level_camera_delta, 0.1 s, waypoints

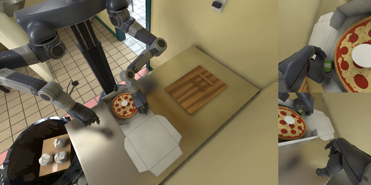R -295 638 212, -6 98 -16, 95 1 -33, 49, tips 15 3 124, 15 91 126, 6 44 74, -10 40 66, -21 39 59. L -19 747 332, 34 94 6, -19 1 98, 54, tips 15 -12 124, 23 -81 125, 6 -81 125, -10 -40 66, -21 -39 59. Base. Camera 1666, -5 86 51, 100 6 0

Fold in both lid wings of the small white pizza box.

R500500500500500500499i500500500m500500500r500500500l500500500 L499500500501499500501t500500500i500500500m500500500r500501499l500500500 B500500500
